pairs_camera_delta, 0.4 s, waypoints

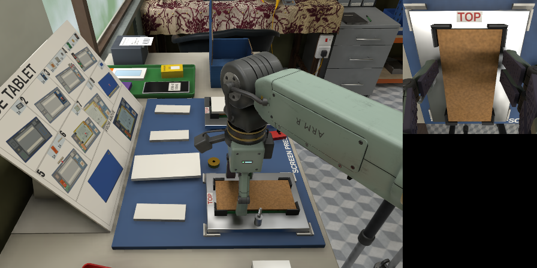R 75 110 585, 1 77 64, 0 -64 77, 81. Camera 1333, -1 -77 -64

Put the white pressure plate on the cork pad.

position x=-51 y=-55 z=-13 rotation rx=-0.2 ry=+0.2 rz=+0.3 grip=+4
